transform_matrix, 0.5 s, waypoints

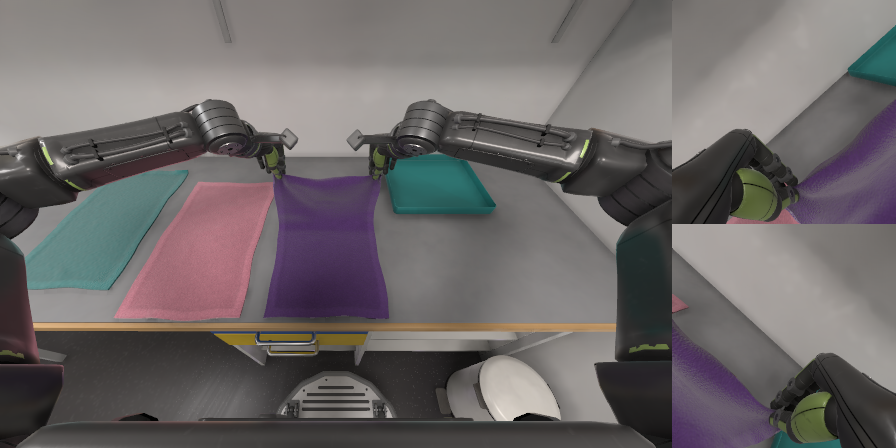R 588 -100 997, 15 3 -99, 98 15 15, 0, tips 16 38 125, 22 52 126, 3 51 125, -13 47 122, -28 48 109. L 588 145 1000, 15 -3 -99, -98 15 -16, 0, tips 16 -38 125, 22 -52 126, 4 -50 126, -13 -48 121, -27 -49 109. Base. Head 0 49. Camera 114 0 1346, 65 0 -76, 0 -100 0
right matrix: -0.157 0.977 0.146 0.588 0.988 0.155 0.027 -0.100 0.004 0.149 -0.989 0.997; gripper: 0.000; thumb: 0.016 0.038 0.125; index: 0.022 0.052 0.126; middle: 0.003 0.051 0.125; ring: -0.013 0.047 0.122; little: -0.028 0.048 0.109
left matrix: -0.152 -0.977 0.152 0.588 -0.988 0.149 -0.035 0.145 0.011 -0.156 -0.988 1.000; gripper: 0.000; thumb: 0.016 -0.038 0.125; index: 0.022 -0.052 0.126; middle: 0.004 -0.050 0.126; ring: -0.013 -0.048 0.121; little: -0.027 -0.049 0.109
base: 0.000 0.000 0.000
head: -0.001 0.849

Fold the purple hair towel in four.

right matrix: -0.157 0.975 0.155 0.577 0.988 0.155 0.027 -0.100 0.003 0.158 -0.988 1.004; thumb: 0.022 0.086 0.096; index: 0.018 0.024 0.111; middle: 0.005 0.038 0.118; little: -0.028 0.049 0.109
left matrix: -0.152 -0.975 0.161 0.578 -0.988 0.149 -0.035 0.145 0.011 -0.165 -0.986 1.006; thumb: 0.022 -0.085 0.096; index: 0.018 -0.023 0.111; middle: 0.005 -0.035 0.118; ring: -0.013 -0.048 0.122; little: -0.027 -0.050 0.109
base: -0.098 0.000 0.004
head: 0.001 0.849
